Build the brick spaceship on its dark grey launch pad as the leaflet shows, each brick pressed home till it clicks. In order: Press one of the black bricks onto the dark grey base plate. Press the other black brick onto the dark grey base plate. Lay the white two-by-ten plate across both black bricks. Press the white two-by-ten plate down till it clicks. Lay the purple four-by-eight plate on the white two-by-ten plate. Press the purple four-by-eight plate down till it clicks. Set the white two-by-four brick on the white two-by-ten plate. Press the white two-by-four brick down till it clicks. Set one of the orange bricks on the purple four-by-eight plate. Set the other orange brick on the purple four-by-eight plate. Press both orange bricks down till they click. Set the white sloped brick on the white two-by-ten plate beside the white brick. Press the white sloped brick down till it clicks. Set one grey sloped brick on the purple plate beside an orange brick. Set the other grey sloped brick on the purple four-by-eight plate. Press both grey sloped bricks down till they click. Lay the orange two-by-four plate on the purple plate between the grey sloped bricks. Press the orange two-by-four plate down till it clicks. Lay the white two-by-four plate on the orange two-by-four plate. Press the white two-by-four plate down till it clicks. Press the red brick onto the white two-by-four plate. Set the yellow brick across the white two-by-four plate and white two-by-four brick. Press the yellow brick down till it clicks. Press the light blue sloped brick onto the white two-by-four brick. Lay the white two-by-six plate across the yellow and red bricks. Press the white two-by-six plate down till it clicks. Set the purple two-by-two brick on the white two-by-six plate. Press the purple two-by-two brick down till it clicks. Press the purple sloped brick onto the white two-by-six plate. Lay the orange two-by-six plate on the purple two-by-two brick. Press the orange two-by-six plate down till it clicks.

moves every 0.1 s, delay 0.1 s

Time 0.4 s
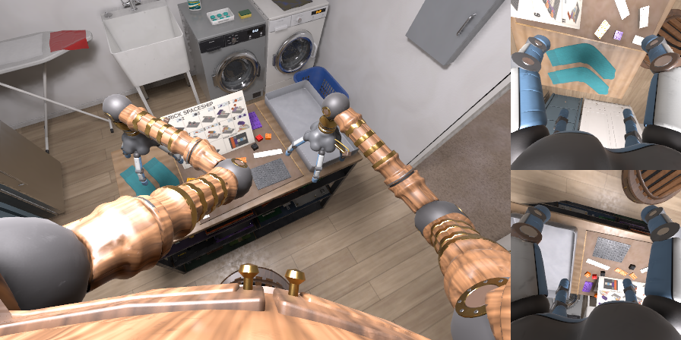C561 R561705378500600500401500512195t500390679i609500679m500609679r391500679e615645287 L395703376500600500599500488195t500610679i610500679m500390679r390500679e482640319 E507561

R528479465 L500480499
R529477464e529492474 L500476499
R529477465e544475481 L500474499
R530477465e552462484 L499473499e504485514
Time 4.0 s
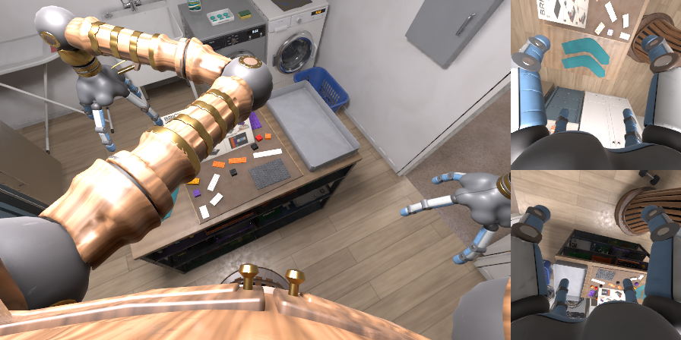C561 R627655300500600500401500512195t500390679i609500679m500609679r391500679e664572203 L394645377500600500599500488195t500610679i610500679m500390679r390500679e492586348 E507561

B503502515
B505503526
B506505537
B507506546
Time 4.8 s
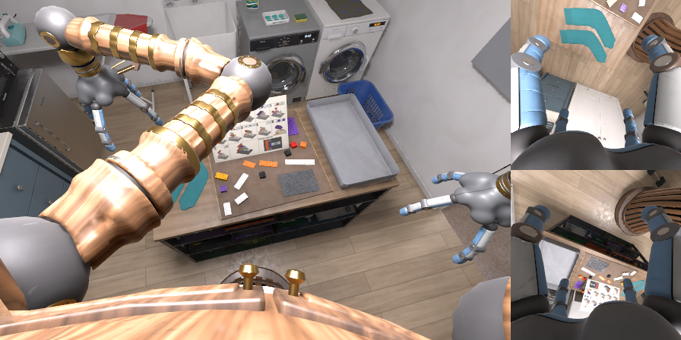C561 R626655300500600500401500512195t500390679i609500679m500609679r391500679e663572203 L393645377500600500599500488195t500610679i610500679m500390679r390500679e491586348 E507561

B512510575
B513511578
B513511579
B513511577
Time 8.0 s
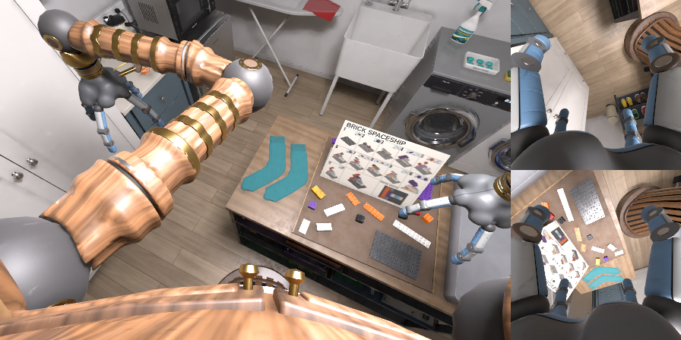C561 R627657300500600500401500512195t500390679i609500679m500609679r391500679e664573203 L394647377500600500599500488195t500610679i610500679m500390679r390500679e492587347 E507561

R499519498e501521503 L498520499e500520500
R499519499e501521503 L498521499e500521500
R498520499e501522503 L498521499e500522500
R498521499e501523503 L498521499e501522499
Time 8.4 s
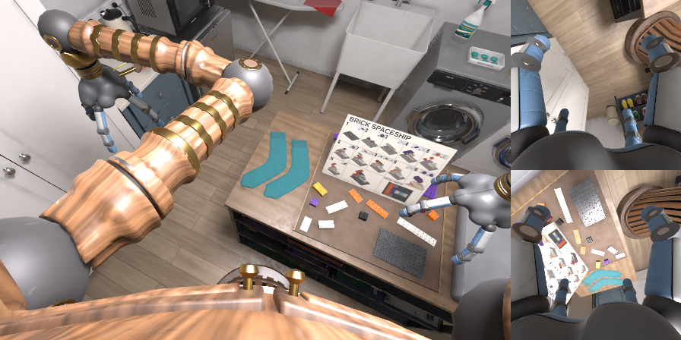C561 R627656300500600500401500512195t500390679i609500679m500609679r391500679e664573203 L394646377500600500599500488195t500610679i610500679m500390679r390500679e492587347 E507561

R499520499e501521503 L499520499e501520499
R499518499e501519503 L499519499e501519499
R498516499e501518503 L499517499e501518500
R498518498e501520503 L498519498e501520500
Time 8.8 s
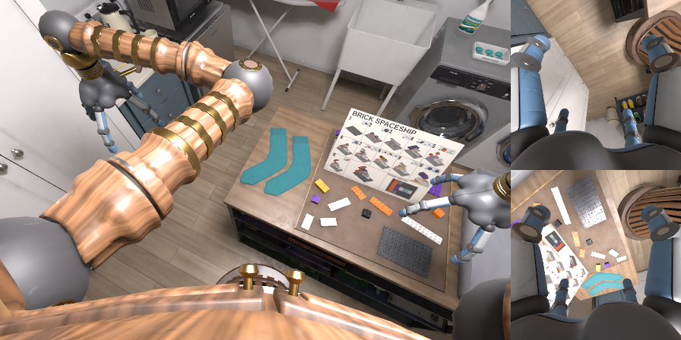C561 R627657300500600500401500512195t500390679i609500679m500609679r391500679e664573203 L394647377500600500599500488195t500610679i610500679m500390679r390500679e492587347 E507561

R499521499e501523503 L498521498e500522500
R499522499e501524503 L499522499e500523499
R499520499e501521503 L499521500e501521499
R499518499e501520503 L499519499e501519500
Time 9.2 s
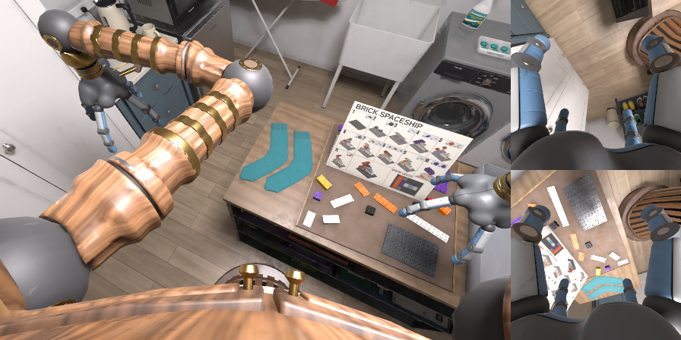C561 R627657300500600500401500512195t500390679i609500679m500609679r391500679e664573203 L394647377500600500599500488195t500610679i610500679m500390679r390500679e492588347 E507561

R498519499e501521503 L498520498e501520500
R498520499e501522503 L498521499e500522500
R499521499e501523502 L499522499e500523499
R499519499e501521502 L499520499e501521499
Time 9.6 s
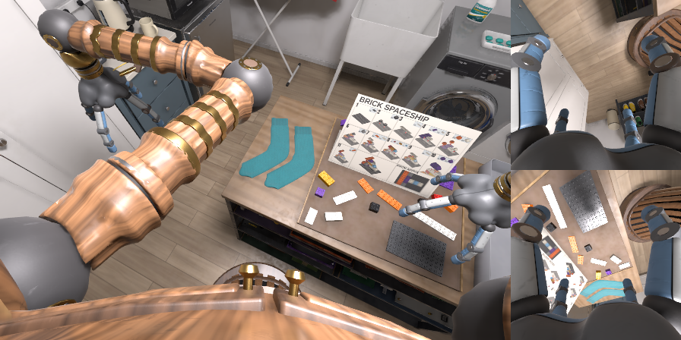C561 R627657300500600500401500512195t500390679i609500679m500609679r391500679e664573203 L394647377500600500599500488195t500610679i610500679m500390679r390500679e492588347 E507561

R499518499e501520502 L499519499e501519500
R499519499e501521503 L498519499e500520500
R499519499e501521503 L498519499e500521500
R498519499e501521503 L499520499e501521500
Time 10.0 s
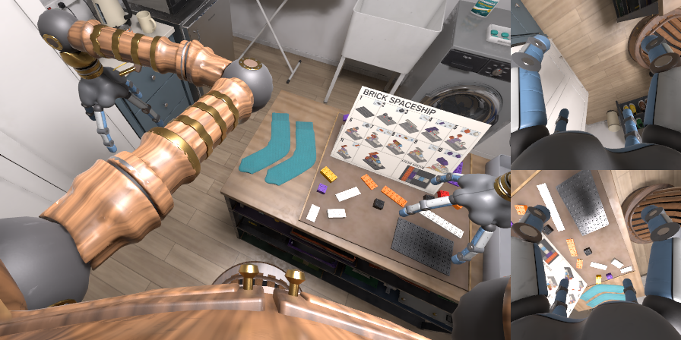C561 R627656300500600500401500512195t500390679i609500679m500609679r391500679e664573203 L394646377500600500599500488195t500610679i610500679m500390679r390500679e492587348 E507561

R498521499e501522502 L499522499e501522499
R499519499e501521502 L499520499e501520499
R499518499e501520502 L499519499e501519500
R499520499e501521502 L499521499e501521500
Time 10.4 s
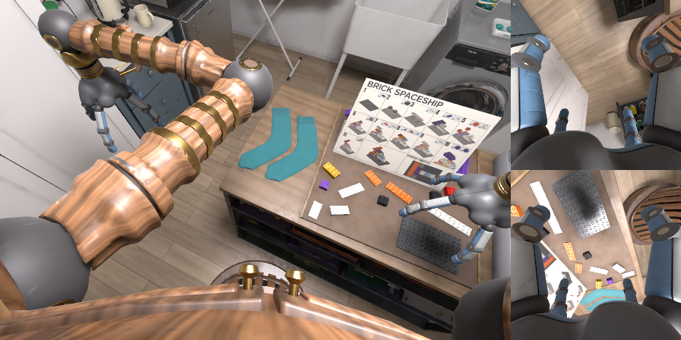C561 R627656300500600500401500512195t500390679i609500679m500609679r391500679e664573203 L394646377500600500599500488195t500610679i610500679m500390679r390500679e492587348 E507561

R499520499e501522502 L499521499e500522500
R499518499e501521502 L499518499e500521500
R499514499e501518502 L498515499e500518500
R499511499e501514502 L498512499e500514500
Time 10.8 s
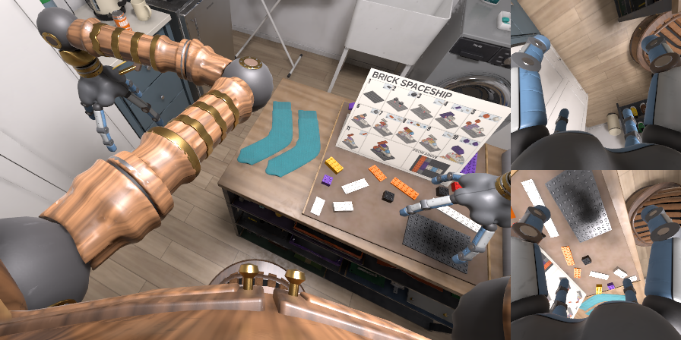C561 R627655300500600500401500512195t500390679i609500679m500609679r391500679e664573203 L394645377500600500599500488195t500610679i610500679m500390679r390500679e492587348 E507561

R498508499e501509503 L499508499e501509500
R498504498e501504502 L499505498
Re501501501
hold
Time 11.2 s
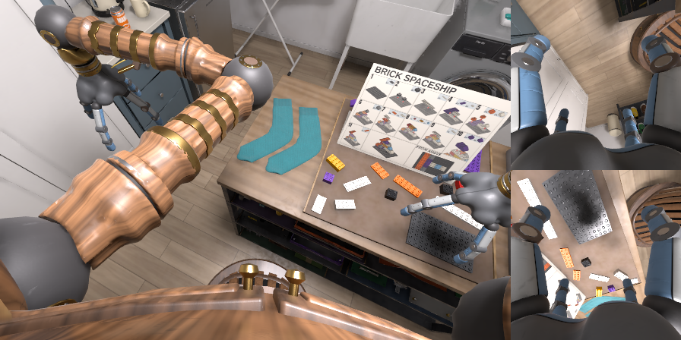C561 R627654300500600500401500512195t500390679i609500679m500609679r391500679e664571203 L394644377500600500599500488195t500610679i610500679m500390679r390500679e492586348 E507561

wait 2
Ri502500499r498500499
Ri511500496r489500496
Ri517500492r483500492
Ri523500487r477500487
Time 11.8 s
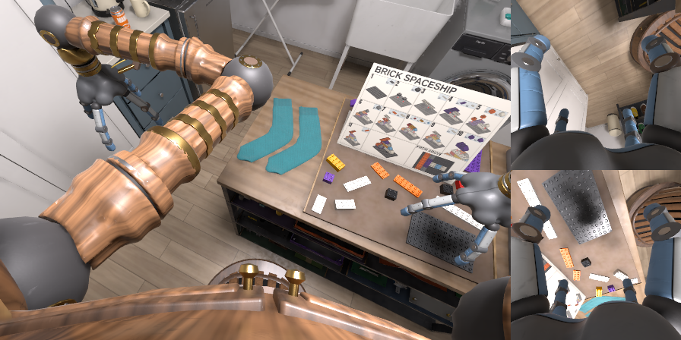C561 R627654300500600500401500512195t500390679i619500675m500609679r381500675e664571203 L394644377500600500599500488195t500610679i610500679m500390679r390500679e492586348 E507561

Ri525500484r475500484
Ri519500487r481500487
Ri512500491r488500491
hold
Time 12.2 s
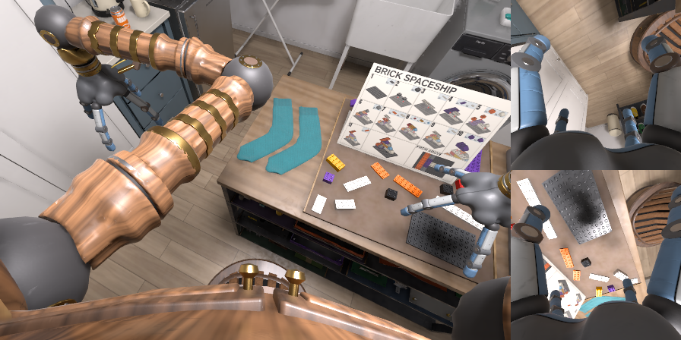C561 R627654300500600500401500512195t500390679i644500659m500609679r356500659e664571203 L394644377500600500599500488195t500610679i610500679m500390679r390500679e492586348 E507561

hold
E494499
E474494
E443487
E409479
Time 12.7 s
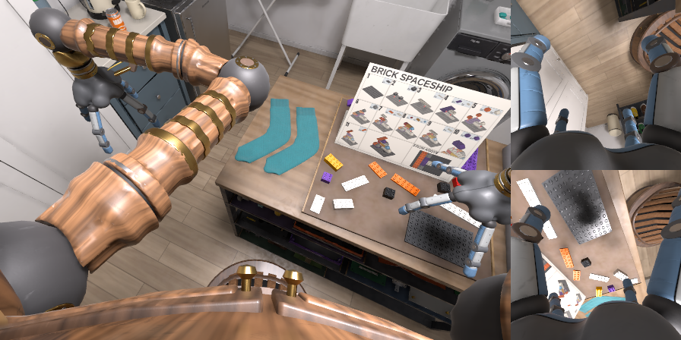C560 R623655307500600500400500506195t500390679i647500657m500609679r353500657e666572213 L386644370500600500600500494195t500610679i610500679m500390679r390500679e486586347 E503560

E382473
E367470
E366470
R499499499 E379473
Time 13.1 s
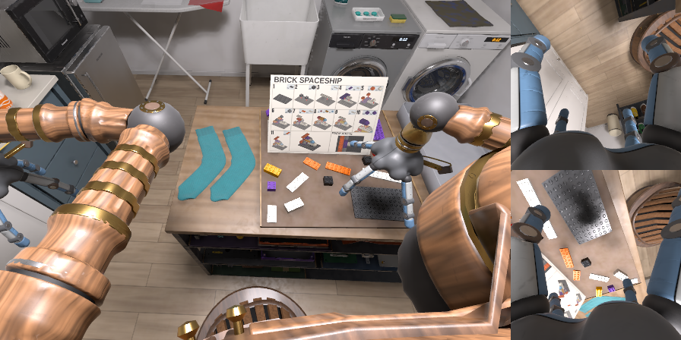C554 R572656357500600500410500457195t500390679i647500657m500609679r353500657e655574295 L334646297500600500590500543195t500610679i610500679m500390679r390500679e432588325 E474554

E405478
E440486
hold
hold
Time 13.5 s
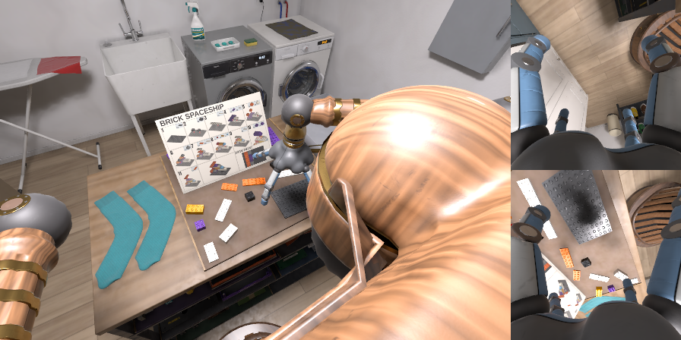C549 R518658374500600500433500425195t500390679i647500657m500609679r353500657e619575349 L321648228500600500567500575195t500610679i610500679m500390679r390500679e402590292 E452549

hold
hold
hold
hold
R494498503499496496500t500502500m500499500
